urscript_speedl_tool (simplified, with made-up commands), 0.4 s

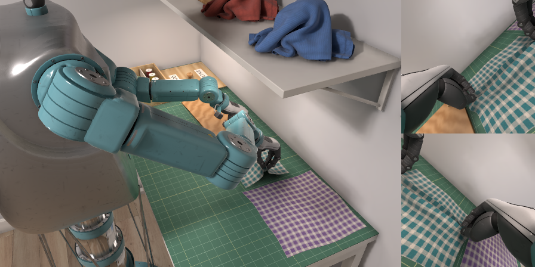R 180 740 821, 0 100 0, 93 0 36, 0, tips 16 41 123, 21 55 125, 5 54 124. L 107 741 1007, 0 100 1, -93 0 -37, 0, tips 16 -40 123, 21 -54 124, 4 -53 124. Base. Camera 1587, -2 59 80, 100 4 0

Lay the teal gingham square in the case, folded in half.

right: speedl(in_tool([0.000, -0.004, -0.044, 0.00, -0.01, 0.00]), a=5)
right: rq_move(255)
right: set_thumb([0.000, 0.000, 0.000])
right: set_index([0.000, -0.003, 0.000])
right: set_middle([0.000, 0.000, 0.000])
left: speedl(in_tool([0.002, 0.003, -0.048, 0.00, 0.00, 0.00]), a=5)
left: rq_move(255)
left: set_thumb([0.000, 0.000, 0.000])
left: set_index([0.000, 0.000, 0.000])
left: set_middle([0.001, 0.003, -0.001])
set_base([0.000, 0.000, 0.000])
